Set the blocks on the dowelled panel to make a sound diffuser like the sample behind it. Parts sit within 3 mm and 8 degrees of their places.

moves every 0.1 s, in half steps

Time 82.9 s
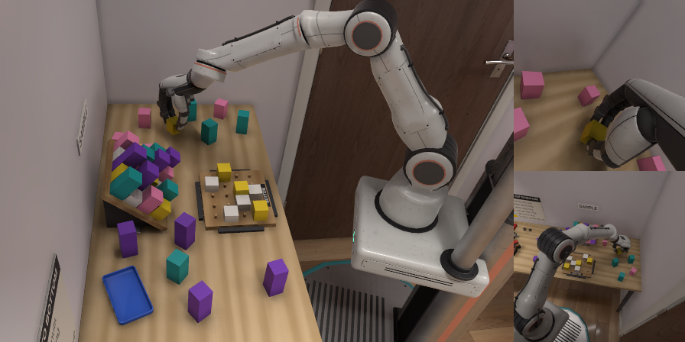C541 R462710531498600502437497577030t521540676i534590678m508591678r486558583l470558576e574597476

R538466424500516500500
R543478412499518498500r499502497l500501497
R546488407499520498500
R545492410499520498500
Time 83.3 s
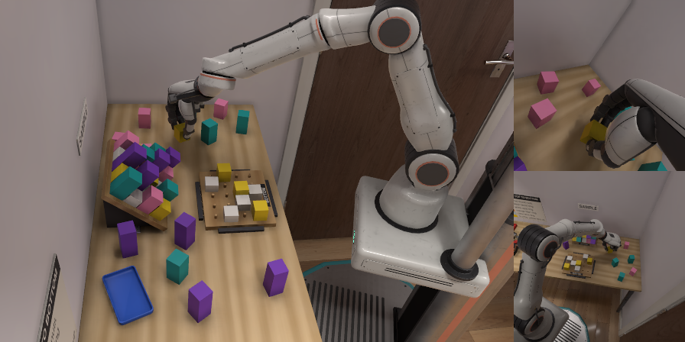C541 R471704513497600503448496585030t521540676i534590678m508591678r485560580l469560572e582590467

R546494407499520498500
R546494407498518499500
R546494407497518497500
R546494407497520497500
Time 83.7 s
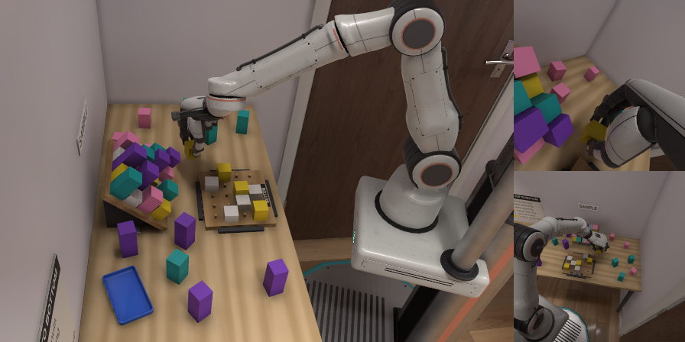C541 R481703493497600503461496592030t521540676i534590678m508591678r485560580l469560572e588586459

R544494408499520496500
R547494409499520496500
R545494410497518497500
R547498409497518497500
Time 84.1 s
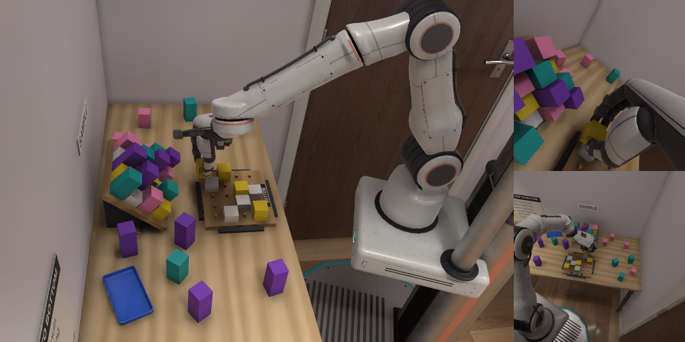C541 R490702473498600503475497597030t521540676i534590678m508591678r485560580l469560572e592585452

R543504417498518499500
R537508426498516499500
R525516452497510497500
R513520478
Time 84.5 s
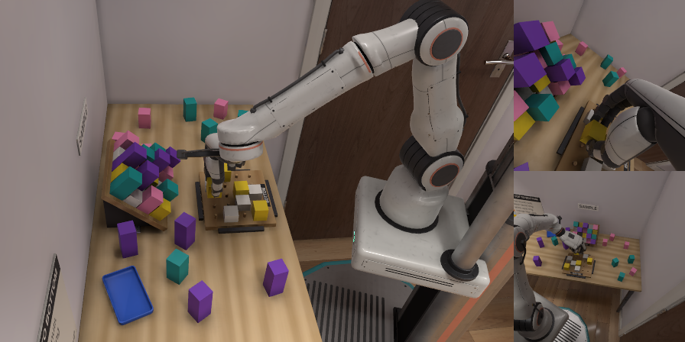C541 R497704457499600503486497599030t521540676i534590678m508591678r485560580l469560572e592585447

R506516492498502499500
hold
hold
hold
hold
